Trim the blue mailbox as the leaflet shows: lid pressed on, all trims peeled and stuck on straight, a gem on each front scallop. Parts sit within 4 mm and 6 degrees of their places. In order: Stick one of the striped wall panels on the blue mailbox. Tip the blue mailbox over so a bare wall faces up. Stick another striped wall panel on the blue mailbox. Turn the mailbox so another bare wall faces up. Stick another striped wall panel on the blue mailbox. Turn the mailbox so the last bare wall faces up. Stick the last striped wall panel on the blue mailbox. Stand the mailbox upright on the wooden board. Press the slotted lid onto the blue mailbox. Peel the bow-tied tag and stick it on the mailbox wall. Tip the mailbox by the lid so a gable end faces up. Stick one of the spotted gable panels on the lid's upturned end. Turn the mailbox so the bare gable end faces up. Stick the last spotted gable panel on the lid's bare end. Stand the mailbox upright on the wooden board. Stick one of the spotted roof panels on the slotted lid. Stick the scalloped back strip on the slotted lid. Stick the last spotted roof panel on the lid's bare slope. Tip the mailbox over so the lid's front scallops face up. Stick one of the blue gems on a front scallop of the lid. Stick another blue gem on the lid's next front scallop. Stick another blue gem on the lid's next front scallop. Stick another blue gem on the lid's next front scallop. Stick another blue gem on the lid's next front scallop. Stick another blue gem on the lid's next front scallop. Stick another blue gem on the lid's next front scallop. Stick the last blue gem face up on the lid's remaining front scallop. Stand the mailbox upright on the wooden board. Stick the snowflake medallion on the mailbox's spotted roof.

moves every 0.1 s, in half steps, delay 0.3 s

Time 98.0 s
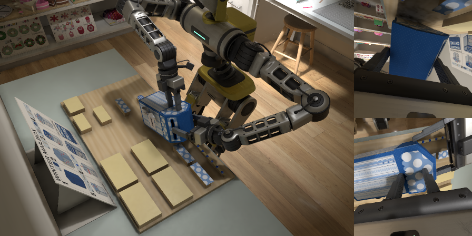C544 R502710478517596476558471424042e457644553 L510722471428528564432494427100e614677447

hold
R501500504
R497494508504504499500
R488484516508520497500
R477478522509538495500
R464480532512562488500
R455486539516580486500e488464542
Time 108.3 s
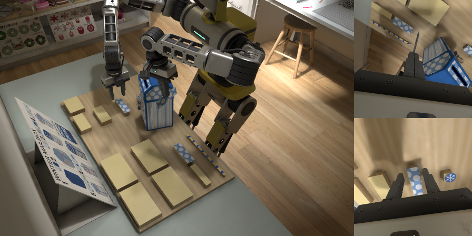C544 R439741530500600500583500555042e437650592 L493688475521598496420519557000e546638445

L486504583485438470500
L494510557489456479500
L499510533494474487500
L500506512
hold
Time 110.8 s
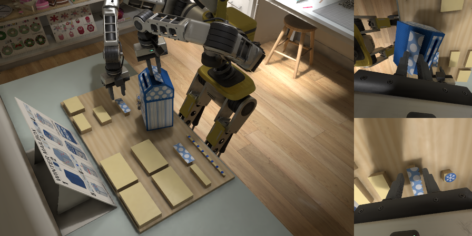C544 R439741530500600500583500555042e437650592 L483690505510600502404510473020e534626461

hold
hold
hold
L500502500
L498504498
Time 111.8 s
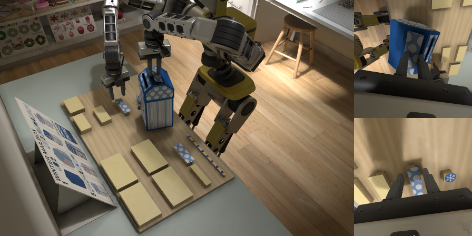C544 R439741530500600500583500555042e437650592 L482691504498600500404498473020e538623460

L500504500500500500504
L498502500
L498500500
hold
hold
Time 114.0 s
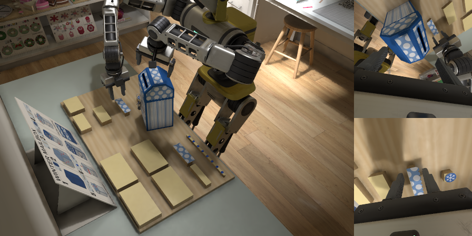C544 R439741530500600500583500555042e437650592 L482681500487592536411473537110e549638444

L502506471527560561500
L500510472526556565500e540568484
L500512472524552569500e535560491
L502514473523548571500
L502516475523542575500
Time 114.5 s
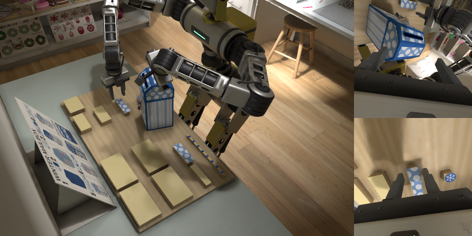C544 R439741530500600500583500555042e437650592 L483682492478569569469428562110e561659434

L501516478522536580500
L499520480522528582500
L499522482520522582500
L500522486520516578500
L501520492516512570500
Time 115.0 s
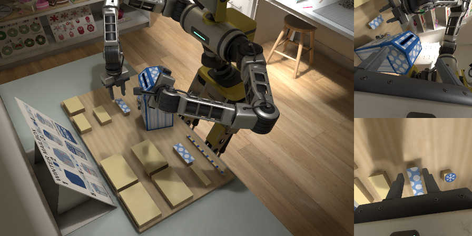C544 R439741530500600500583500555042e437651592 L483686485474537589539420545110e568676433

L501516494512508551500
L499510496509504533500
L500506500505502518500
hold
hold
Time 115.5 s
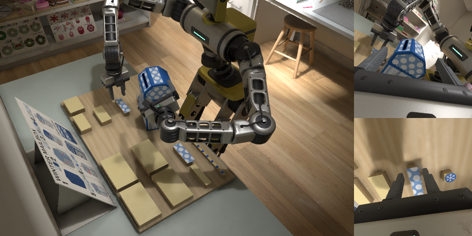C544 R439741530500600500583500555042e437651592 L483691482473504596586457526110e570691435

hold
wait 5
R500506500 L497500510
R500514500 L493500523
R500522502 L488502540
R498528502 L484502557500498500500e486500502
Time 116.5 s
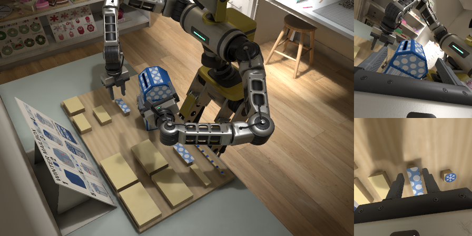C544 R439741530500600500583500555042e437651592 L483692482474500597590463524110e569693435

R498524502 L482502569
R500518502e494518503 L481502574
Re495520507 L484508569
R498504500500500500496 L488510556
L498516539
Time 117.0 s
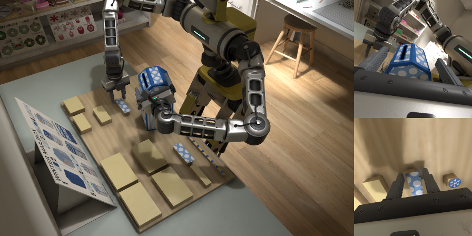C544 R439747530500600500583500555042e436653591 L479692496473500596589463525110e566693436

R500500500500500500496 L501518522
L504516512
R500500500500500500496 L503512504
L502506500
R500500500500500500496 L500502500500500500460
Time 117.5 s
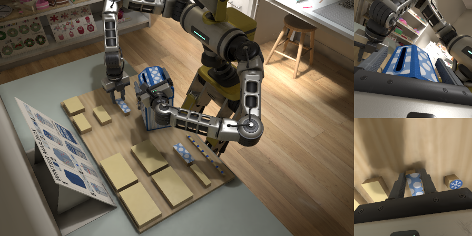C544 R439748530500600500583500555034e436656592 L477696508473500596589463525110e562697437

hold
hold
L500500502
hold
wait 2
R502498500
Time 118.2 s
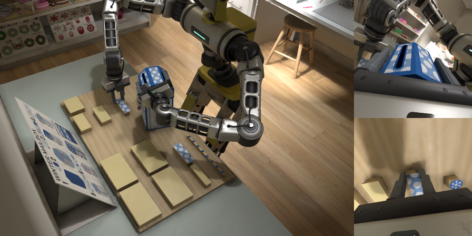C544 R439748530500600500583500555031e436656592 L478697508473500596589463525100e563698438

R502494500
R502492500 L500496500
R500490500 L500490500
R502488500 L500480500502500498500
R500488500 L498476498503498495500
R500488500 L495480497508496487500
R500488500 L493486495513494476500
R500488500500500500500 L487498494519492463500
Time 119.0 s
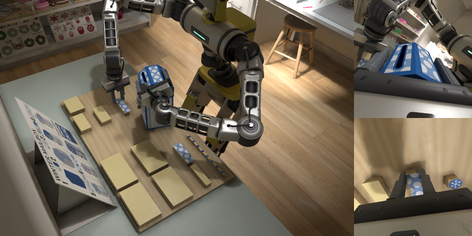C544 R439747530500600501583500555031e436655592 L478695508473500596589462525100e562697437

R502490500500500500505 L482508490526490454500
R502494500 L482518488528488445500
R502494500 L482524486530486441500
R502492500 L482532486531484439500e514496498
R502490498 L484542488531484439500e514500500
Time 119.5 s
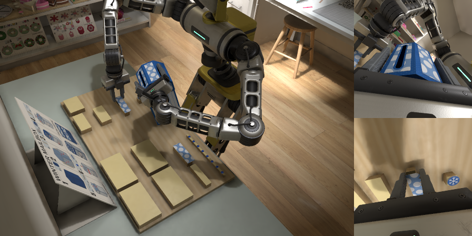C544 R439744530500600500583500555030e436654593 L475692507468496595577441524100e563696437

R502492498 L486550490531486439500e512502500
R502492498 L488556490531486439500e510502501
R503490495 L488548490530484441500e510496499
R505484493 L493536493528486443500
R506476489 L495524495525488452500
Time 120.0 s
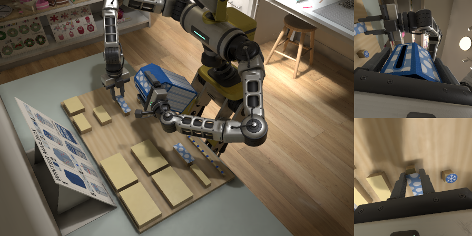C544 R440742529500600500583500555030e436653593 L470702503450492586524403505100e567697437

R510470484 L495518497521492463500
R513462480 L497510496512494474500
R513452476 L500506498508496485500
R510440472
R503426467 L500500500502500498500
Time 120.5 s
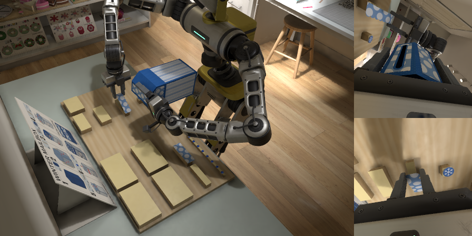C544 R441737527500600500583500555030e437650592 L468712501438498578478405480100e569695436

R496412462500498500500
R494402458500496500500
R498396456500496500500
R505394455500496500500
R520396455500496500500
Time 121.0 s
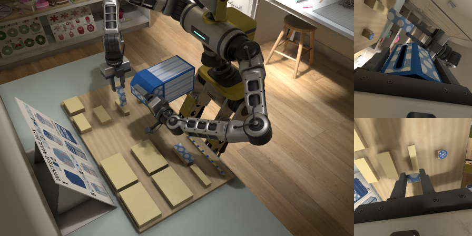C544 R443719519500600500583500556030e440643588 L468713501436500577471407476100e569694436

R536400454500494500500
R554408456
R569416462500496500500
R583430472500496500500
R594444482500496500500
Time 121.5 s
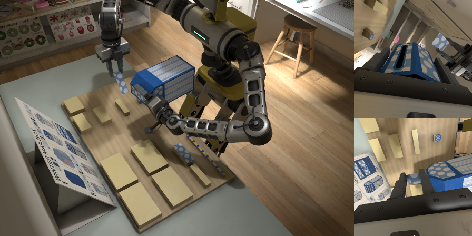C544 R446691507500600500580500559030e447634579 L468713501436500577471407476100e569694436

R594462494500496500500
R587476503500496500500
R568488506
R544496508500498498500
R521500505
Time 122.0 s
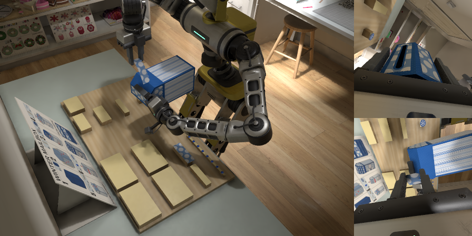C544 R469673500499600500578500562030e458624571 L468713501436500577471407476100e569694436

hold
hold
hold
R498506502
R497512505
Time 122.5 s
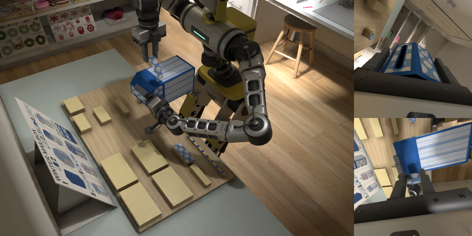C544 R479672501500600500577500564030e461622571 L468713501436500577471407476100e569694436

R491520509
R488528512
R484534516
R483534521
R483534523
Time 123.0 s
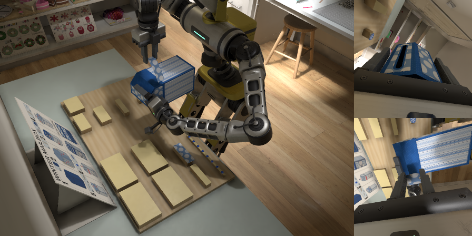C544 R479674502500600500577500564030e459622572 L468713501436500577471407476100e569694436

R483534521
R485532518
R486532516
R488530514
R490528512
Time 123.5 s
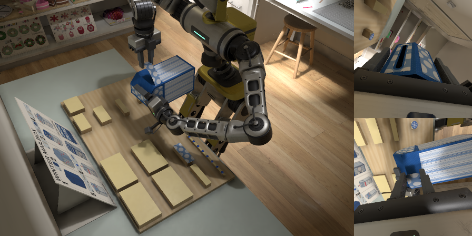C544 R474683508500600500577500564030e454625577 L468713501436500577471407476100e569694436

R493526509
R497522507
R499516504
R498510502
hold
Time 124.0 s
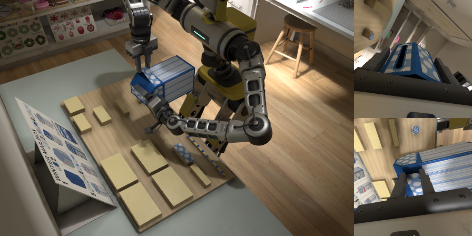C544 R471691511500600500577500563030e451628580 L468713501436500577471407476100e569694436

R500500500500500498511 L500500500
hold
R500500500
hold
hold
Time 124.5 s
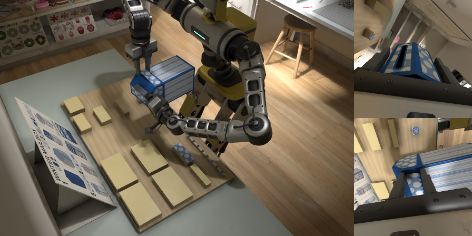C544 R471694512501600500577499563042e450629580 L468713501436500577471407477100e569694436

R500496500
R502492498
R508492485
R515496465
R524500446
R531502433
